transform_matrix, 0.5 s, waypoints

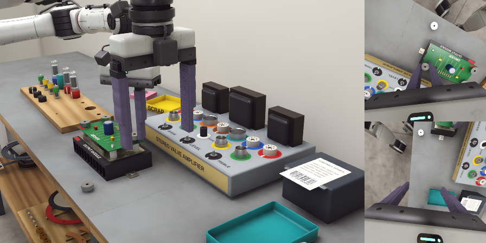R 524 -202 1016, 0 0 -100, 91 42 -1, 108. L 493 60 910, 0 0 -100, -86 51 0, 24. Camera 467 -850 1288, 14 92 -36, 99 -16 -3
right matrix: -0.421 0.907 -0.004 0.524 0.907 0.421 -0.004 -0.202 -0.002 -0.005 -1.000 1.016; gripper: 0.108
left matrix: -0.513 -0.858 0.002 0.493 -0.858 0.513 0.001 0.060 -0.002 -0.002 -1.000 0.910; gripper: 0.024

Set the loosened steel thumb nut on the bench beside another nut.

right matrix: -0.421 0.907 -0.003 0.524 0.907 0.421 -0.004 -0.203 -0.002 -0.005 -1.000 1.016
left matrix: 0.186 -0.983 0.000 0.493 -0.983 -0.186 -0.004 0.059 0.004 0.001 -1.000 0.913; gripper: 0.000
